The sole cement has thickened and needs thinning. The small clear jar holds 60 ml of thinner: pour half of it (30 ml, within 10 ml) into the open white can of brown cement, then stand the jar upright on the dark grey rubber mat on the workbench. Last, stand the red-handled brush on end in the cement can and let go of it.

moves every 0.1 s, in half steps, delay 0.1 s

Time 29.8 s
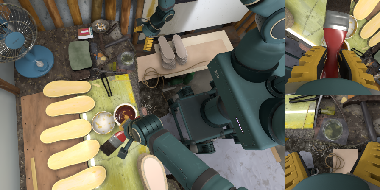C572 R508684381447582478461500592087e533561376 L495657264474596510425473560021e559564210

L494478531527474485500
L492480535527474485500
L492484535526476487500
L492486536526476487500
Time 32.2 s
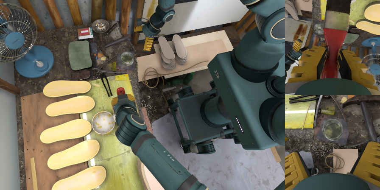C572 R508684381447582478461500592087e533561376 L489654290483574565403500475021e556588205

L501566494507498504500
L501566494507500504500
L500560496505500503500
L500550500504500502500
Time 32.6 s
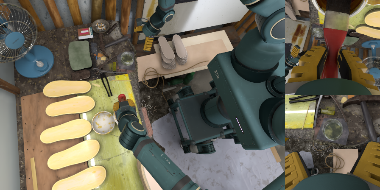C572 R508684381447582478461500592087e533561376 L490667288481570569403499474021e557600204

L499542506
L498538508
L497534510
L498532512
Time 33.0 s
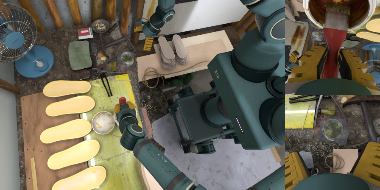C572 R508684381447582478461500592087e533561376 L489676289480569570403498474021e557607206

L497524510
L499518506
L498514504
L499512502
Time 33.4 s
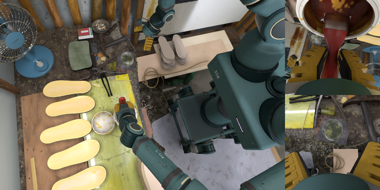C572 R508684381447582478461500592087e533561376 L489681291480569569403498474021e556610208

hold
L502502501
hold
hold
